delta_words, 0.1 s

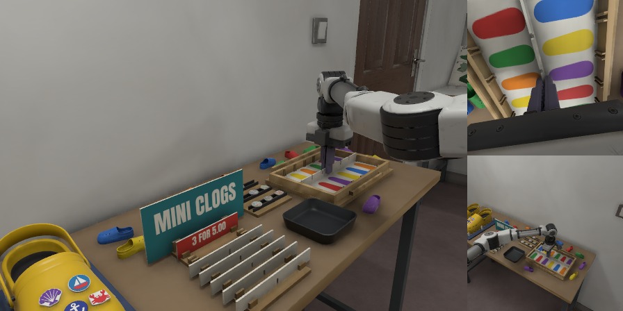R 241 345 848, 0 100 0, 69 0 -72, 2. Base. Camera 385, -1 33 94, 100 3 0

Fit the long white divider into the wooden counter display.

R down 2 tipaway 0 close 2 B500500500
